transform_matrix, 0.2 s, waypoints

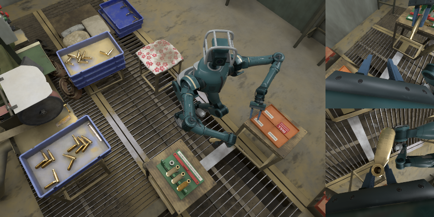R 467 -153 688, -27 21 -94, -96 -3 27, 27. L 458 132 754, 55 -51 -66, -80 -54 -26, 44. Base. Camera 720 -884 2259, -40 26 -88, 51 86 2
right matrix: -0.031 -0.961 -0.275 0.467 -0.976 -0.030 0.215 -0.153 -0.215 0.275 -0.937 0.688; gripper: 0.027
left matrix: 0.224 -0.803 0.552 0.458 -0.673 -0.538 -0.508 0.132 0.705 -0.258 -0.661 0.754; gripper: 0.044
base: 0.000 0.000 0.000

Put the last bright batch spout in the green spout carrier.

right matrix: 0.075 -0.972 -0.225 0.455 -0.989 -0.101 0.104 -0.210 -0.124 0.214 -0.969 0.693; gripper: 0.000
left matrix: 0.329 -0.747 0.577 0.455 -0.630 -0.629 -0.455 0.141 0.703 -0.214 -0.678 0.762
